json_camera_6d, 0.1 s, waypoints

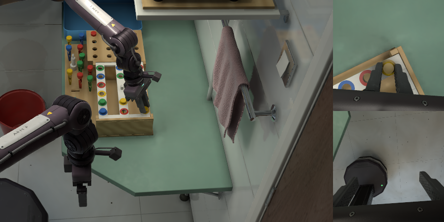R -226 196 1460, -9 65 76, 10 76 -64, 110. L -79 -14 1933, 22 73 64, -40 67 -62, 21. Base. Camera 2317, 9 -65 -76
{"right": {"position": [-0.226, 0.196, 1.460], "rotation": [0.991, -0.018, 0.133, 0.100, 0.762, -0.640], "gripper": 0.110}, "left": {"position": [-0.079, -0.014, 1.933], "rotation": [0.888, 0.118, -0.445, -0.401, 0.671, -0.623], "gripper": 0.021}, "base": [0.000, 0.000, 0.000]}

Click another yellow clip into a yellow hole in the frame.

{"right": {"position": [-0.226, 0.195, 1.460], "rotation": [0.990, -0.014, 0.138, 0.100, 0.763, -0.639], "gripper": 0.110}, "left": {"position": [-0.081, -0.011, 1.939], "rotation": [0.891, 0.114, -0.440, -0.394, 0.676, -0.623], "gripper": 0.000}, "base": [0.000, -0.001, 0.000]}
